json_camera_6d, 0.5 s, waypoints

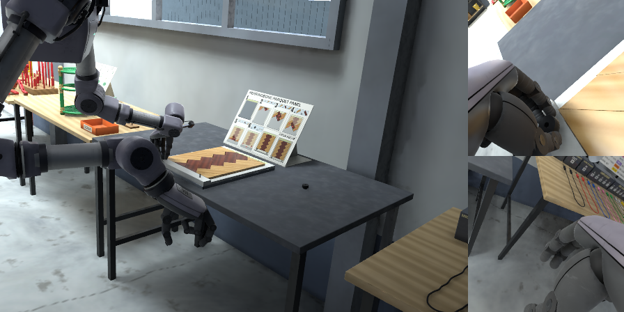R -105 181 947, -7 95 30, 97 0 23, 56, tips 15 11 124, 24 82 125, 5 82 125, -11 40 66, -27 38 59. L -288 -4 1789, -8 95 30, 58 29 -76, 18, tips 15 -30 124, 22 -62 125, 5 -64 125, -12 -43 56, -28 -40 51. Base. Camera 613, 7 -95 -30
{"right": {"position": [-0.105, 0.181, 0.947], "rotation": [-0.223, -0.312, 0.924, 0.972, 0.002, 0.235], "gripper": 0.056, "thumb": [0.015, 0.011, 0.124], "index": [0.024, 0.082, 0.125], "middle": [0.005, 0.082, 0.125], "ring": [-0.011, 0.040, 0.066], "little": [-0.027, 0.038, 0.059]}, "left": {"position": [-0.288, -0.004, 1.789], "rotation": [0.813, -0.112, 0.571, 0.576, 0.291, -0.764], "gripper": 0.018, "thumb": [0.015, -0.030, 0.124], "index": [0.022, -0.062, 0.125], "middle": [0.005, -0.064, 0.125], "ring": [-0.012, -0.043, 0.056], "little": [-0.028, -0.040, 0.051]}, "base": [0.000, 0.000, 0.000]}

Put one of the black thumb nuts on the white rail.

{"right": {"position": [-0.105, 0.181, 0.947], "rotation": [-0.223, -0.311, 0.924, 0.972, 0.001, 0.235], "gripper": 0.056, "thumb": [0.015, 0.011, 0.124], "index": [0.023, 0.082, 0.125], "middle": [0.005, 0.082, 0.125], "ring": [-0.011, 0.040, 0.066], "little": [-0.027, 0.038, 0.059]}, "left": {"position": [-0.289, -0.003, 1.786], "rotation": [0.852, 0.220, -0.475, -0.518, 0.219, -0.827], "gripper": 0.003, "thumb": [0.016, -0.043, 0.120], "index": [0.021, -0.055, 0.123], "middle": [0.005, -0.057, 0.123], "ring": [-0.012, -0.043, 0.056], "little": [-0.028, -0.041, 0.051]}, "base": [0.000, 0.000, 0.000]}
